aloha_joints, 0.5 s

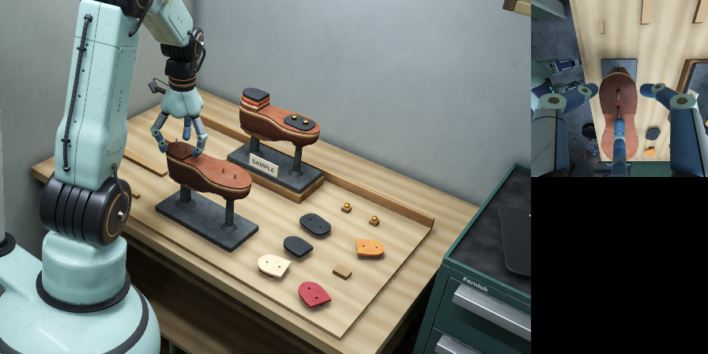R joints -20 5 120 -4 47 53, 346 128 197, -1 0 -100, 86 -51 -1, 68, tips 0 -43 147, 36 21 147, -36 21 147. Torso joints 256. Base. Camera -554 -706 962, 69 45 -57, 59 -80 7
[-0.348, 0.081, 2.096, -0.066, 0.826, 0.924, 0.48, 0.000, -0.043, 0.147, 0.036, 0.021, 0.147, -0.036, 0.021, 0.147, 0.256, 0.000, 0.000, 0.000]

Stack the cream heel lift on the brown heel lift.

[-0.338, 0.049, 2.087, -0.061, 0.867, 0.909, 0.57, 0.000, -0.048, 0.147, 0.042, 0.024, 0.147, -0.042, 0.024, 0.147, 0.256, 0.000, 0.000, 0.000]
